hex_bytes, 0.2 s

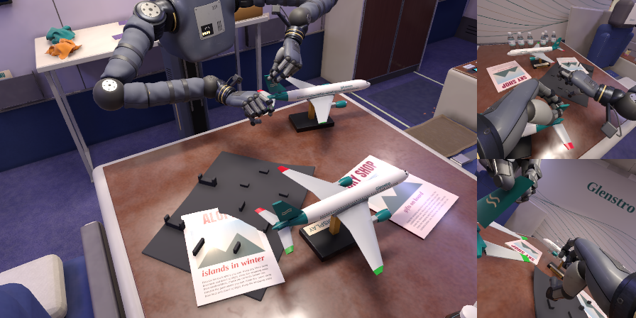R 48 587 917, 55 71 -44, 55 -71 -45, 28, tips 16 17 107, 16 76 108, 6 43 74, -10 40 66, -21 39 59. L 76 513 1061, -63 75 -20, -29 1 96, 0, tips 14 -40 124, 24 -53 126, 6 -55 125, -10 -43 56, -22 -42 51. Base. Camera 1444, -4 62 78, 100 7 0

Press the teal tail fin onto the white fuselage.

800800800800800800B688008008008008008008008008008008008008008008007DF8018207F981E7F9FFF800800800800800800800800800800800800800800800800800800
